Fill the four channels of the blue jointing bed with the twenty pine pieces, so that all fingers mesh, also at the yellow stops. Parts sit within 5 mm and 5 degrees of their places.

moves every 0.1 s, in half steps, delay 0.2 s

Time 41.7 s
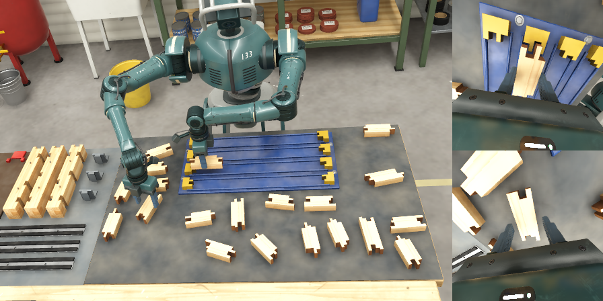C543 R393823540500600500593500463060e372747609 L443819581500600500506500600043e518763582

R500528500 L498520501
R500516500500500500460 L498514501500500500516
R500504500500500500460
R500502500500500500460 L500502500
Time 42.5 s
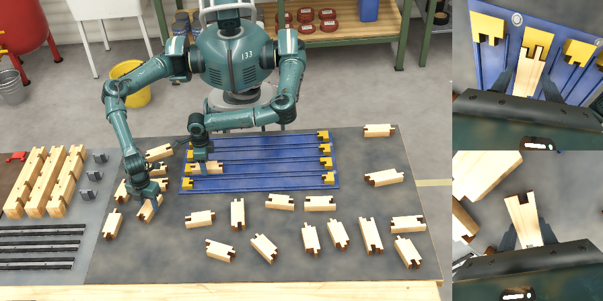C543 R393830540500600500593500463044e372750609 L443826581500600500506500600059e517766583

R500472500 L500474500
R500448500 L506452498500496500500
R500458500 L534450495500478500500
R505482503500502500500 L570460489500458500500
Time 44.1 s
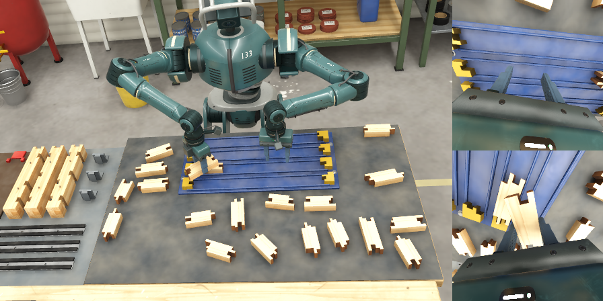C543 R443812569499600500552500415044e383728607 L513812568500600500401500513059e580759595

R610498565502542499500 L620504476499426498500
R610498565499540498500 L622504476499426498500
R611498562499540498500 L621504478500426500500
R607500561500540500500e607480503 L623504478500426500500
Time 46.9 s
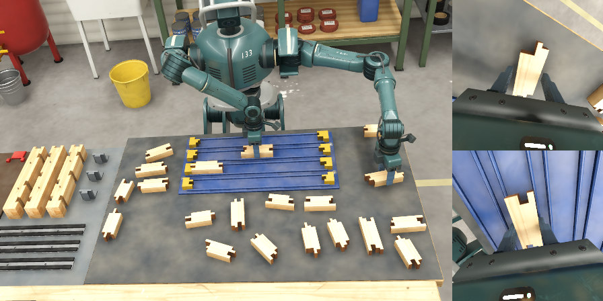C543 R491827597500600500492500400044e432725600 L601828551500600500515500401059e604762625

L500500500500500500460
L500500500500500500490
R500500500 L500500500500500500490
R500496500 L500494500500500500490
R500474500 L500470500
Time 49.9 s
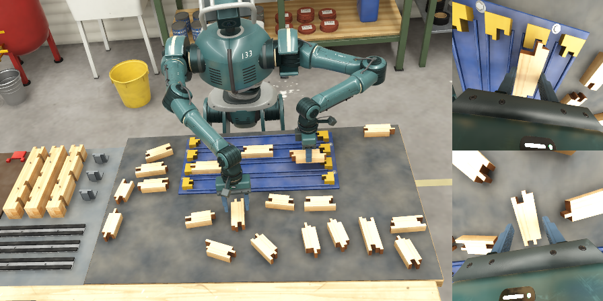C543 R471822524500599486400500501060e429751592 L537817575500600500494500400043e600761617

R500528500 L502530499
R500536500 L502528499
R500530500 L502522499
R500516500500500500460 L502514499498500501516
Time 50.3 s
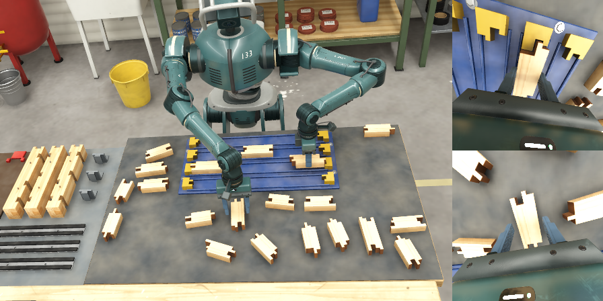C543 R471826524500599486400500500060e429753592 L537823574500600501494501400043e599763616

R500506500500500500460
R500502500500500500460
R500500500500500500460
R500500500500500500490
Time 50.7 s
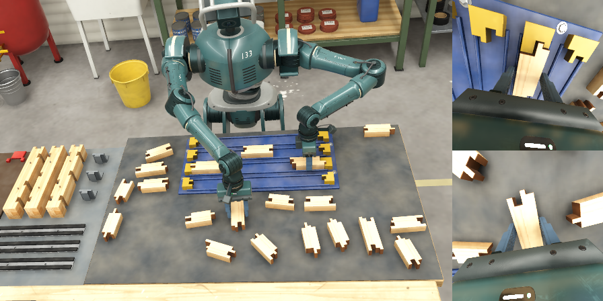C543 R471829524500599486400500500044e430756592 L538826574500600500494500400058e599764617

R500500500500500500490
R500494500500500500490 L500496500
R500470500 L500474500
R498444501500496500500 L501450496
R490438515500480500500 L501442473
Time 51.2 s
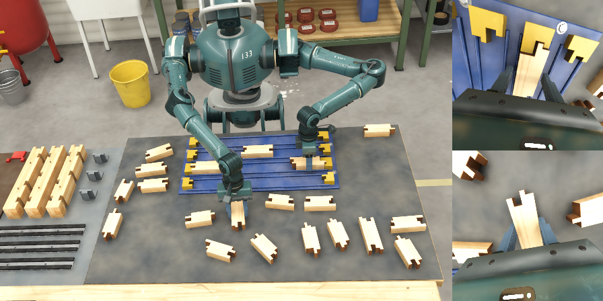C543 R471829524500599486400500500044e430755592 L538826574500600500494500400059e600764617

R478444531500460500500 L505448443e484480471
R467456547500442500500 L508466410e471484456
R461468559500430500500 L510484389e460494445
R458478566500424500500 L511498378e452500439
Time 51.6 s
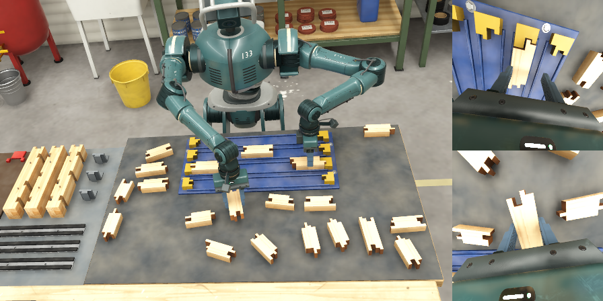C543 R469817527502599486401500485044e422745592 L538814568500600500494500400059e598760614

R455484569502424499500 L510510381e446502440
R454490571502424499500 L509520393e443506445
R450492574500422500500 L509528408e448510456
R448496575501422502500 L505532438
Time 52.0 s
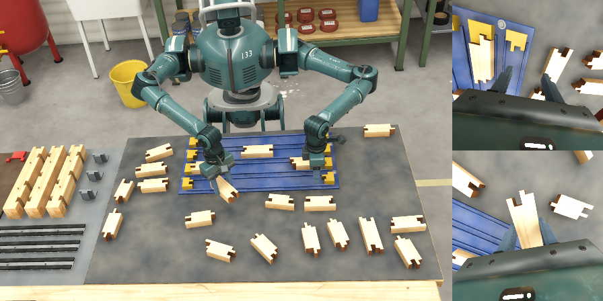C543 R460812541509599489424500436044e401737597 L540813543500600501494501400059e587759602

R448500573501426502500 L504532463
R455506561501438502500 L502522485
R465512545502454499500e459506524
R480524526502476499500
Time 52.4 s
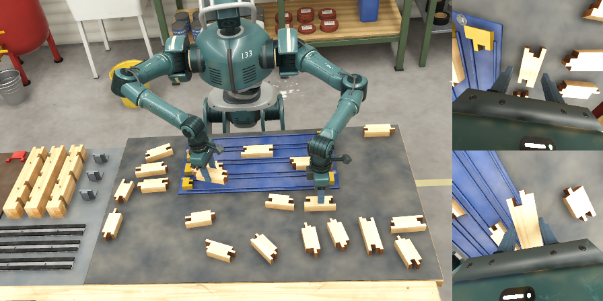C543 R449810557513599495471499404044e383736604 L541819529500600501494500400059e578762594

R494532508 L502500499
R500528500
R499516498
R500506500
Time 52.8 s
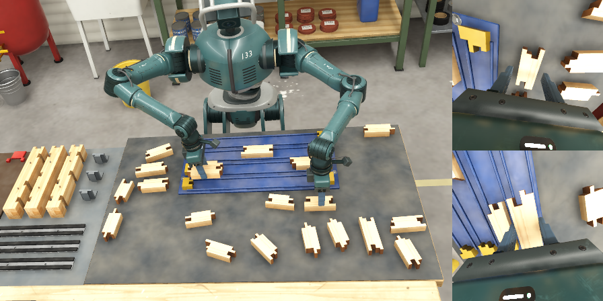C543 R444815564514599499493500400044e378738607 L542820528500600500493500400059e578762594

R500502500
hold
hold
R498504501
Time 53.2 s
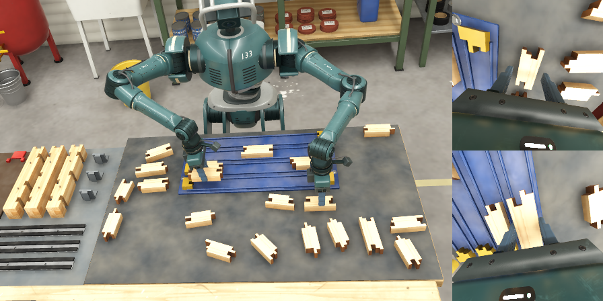C543 R444817564514599499493500400044e378739606 L542820528500600500494500400059e578762594

R498512499500498500500
R498524499 L498508499
R500532500 L497518497
R498532501 L498530499
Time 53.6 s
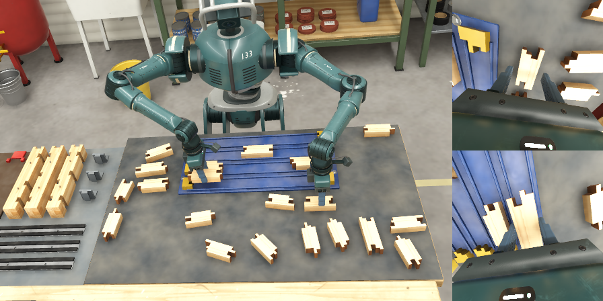C543 R444819563514599499493500400044e378740606 L542820528500600500494500400059e578762594

R498530501 L500536500
R498522501 L500528500
R500514500500500500516 L500516500500500500460
R500506500 L500508500500500500460
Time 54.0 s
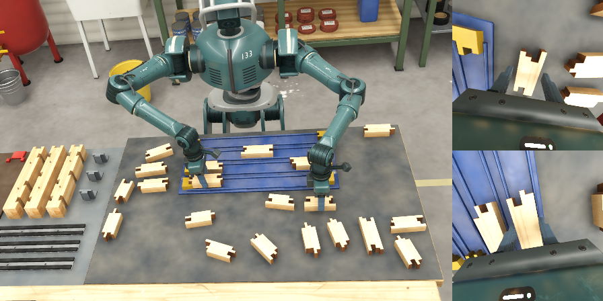C543 R443826564514599499493500400044e378744605 L541827528500600500493500400059e577765594

L502502499500500500460
L500500500500500500460
L500500500500500500490
L500500500500500500490
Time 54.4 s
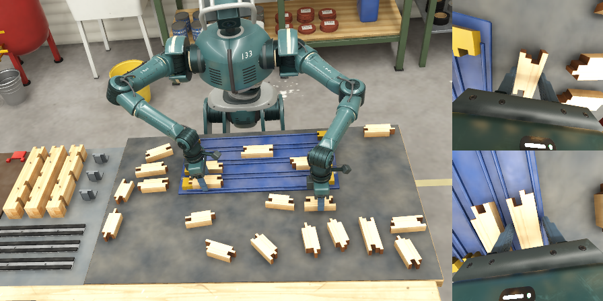C543 R443827563514599499493500400060e378745605 L541828528500600500493500400043e577766594

R500496500 L500494500500500500490
R500474500 L500470500
R496450499500504500500 L497446503500504500500
R468444497501522502500 L475442524500522500500
R435452491501542504500e466468535 L450454545500544500500
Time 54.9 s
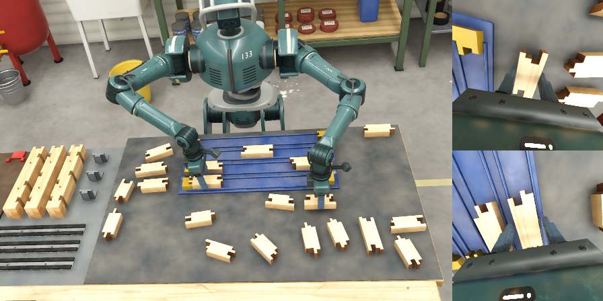C543 R443824563514599499493500400060e378744605 L541824528500600500493500400043e577765594

R403468486502560506500e453472547 L429466564500564500500
R382480486502574506500e448484552 L417474575500574500500
R373490490504580505500e447494555 L413482581502578499500
R374496494505580505500e450510550 L413486581502580499500
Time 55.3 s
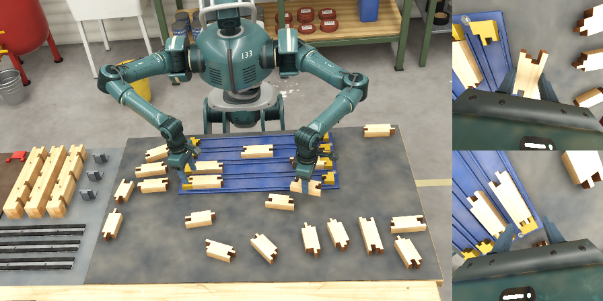C543 R427814561510599495458500409060e371737612 L529815539500600499457500410043e579760595

R372502497505580505500e451522549 L411490581500582500500
R371506501505582505500e457524547 L411492581501582502500
R376510504507582502500e463528544 L411492581502580501500
R381514506507580502500e469526538 L413492581502580499500
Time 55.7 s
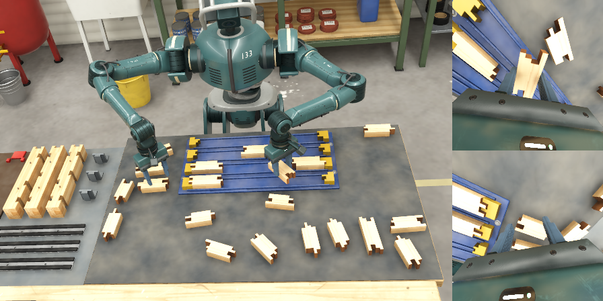C543 R399814560503600495413500450060e360739624 L510812557500600499413500451043e577759593

R394520507507572502500 L413494581500578500500
R411522509504564501500 L411494581501580502500
R439526505502546501500 L415496580501580502500
R461526503502528501500e493522504 L413496581500580500500e416492476
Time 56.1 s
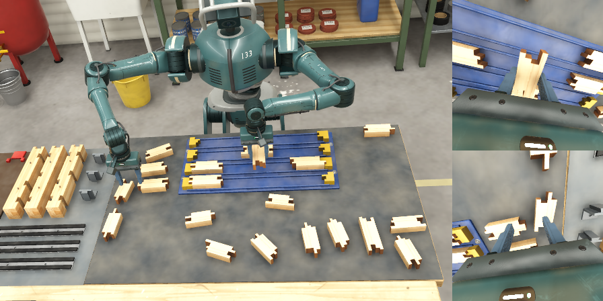C543 R374817562500600499400500506060e353744632 L491810575500600500401500510043e567758588

R482516501502512501500e496520501 L413498581500580500500e408490476
R494506502500504500500 L413498581500580500500
L413498581501580502500
R502498499 L413498581501580502500
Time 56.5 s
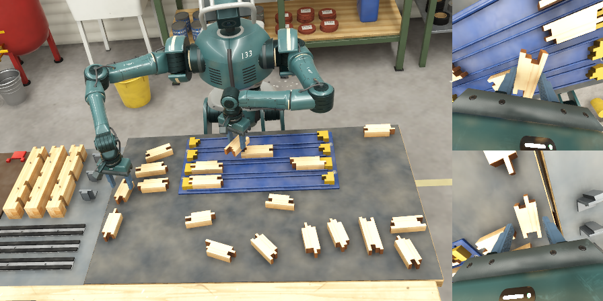C543 R367822563500600500403500525060e351749634 L472810592501600500425501566043e549757582

L412502579501578502500
L415502576500576500500
L429504566500566500500
L447510548501548502500
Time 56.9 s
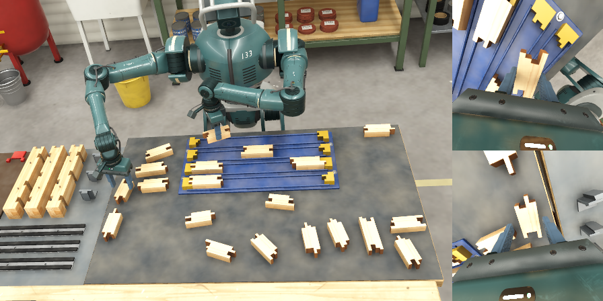C543 R367821563500600500403500525060e351749634 L453810610500600500476500597043e525757581

L472522525501526502500
L491530507
L500526500
L502516499
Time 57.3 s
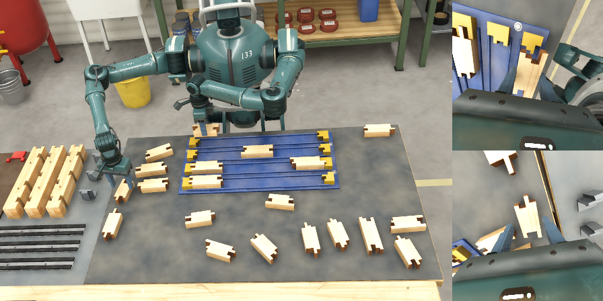C543 R367821563500600500403500525060e351749634 L443813619500600500506500600043e510758584

L502506499
hold
L500500500
hold
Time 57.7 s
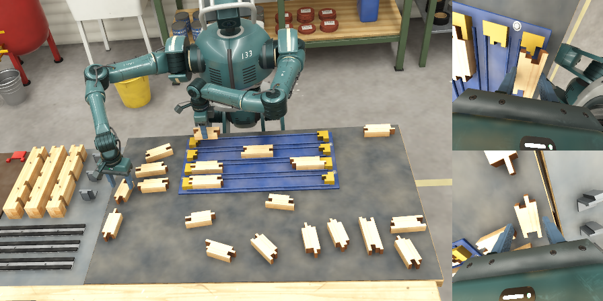C543 R367821563500600500403500525060e351749634 L443816619500600500506500600043e510760584

hold
L501506498
L503512495
L503522495
L501530498
L498532501
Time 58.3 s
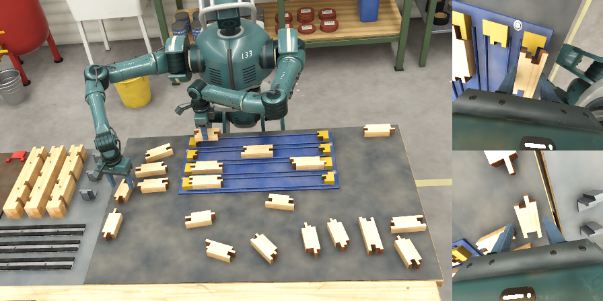C543 R367821563500600500403500525060e351749634 L443818618500600500506500600043e510761584

L496530501
L498522501
L500514500500500500516
hold
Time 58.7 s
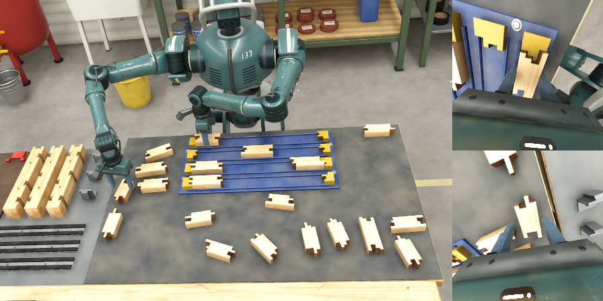C543 R367821563500600500403500525060e351749634 L443825618500600500506500600043e510764584

hold
hold
L500496500
L500474500
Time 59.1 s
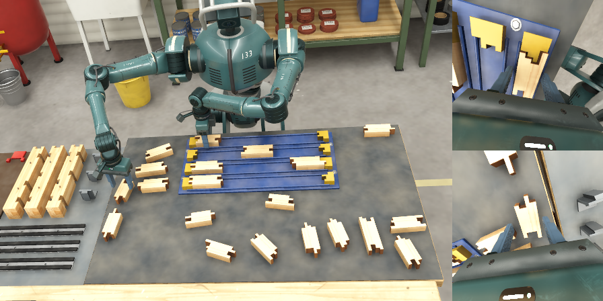C543 R367821563500600500403500525060e351749634 L443826618500600500506500600059e510765584

L503452495500496500500
L522448473500474500500
L542456449502450499500
L557470428502428499500
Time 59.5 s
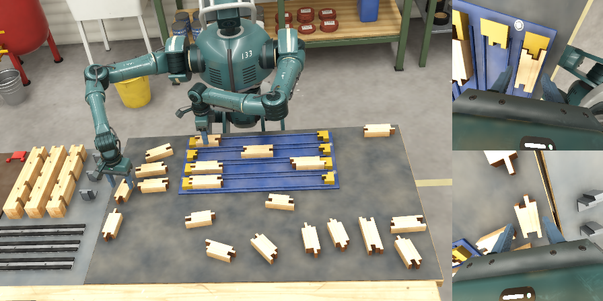C543 R367821563500600500403500525060e351749634 L444819617500600500502500600059e511763584

L564480418500416500500
L569488412499412498500
L569494412499412498500
L569496412500412500500
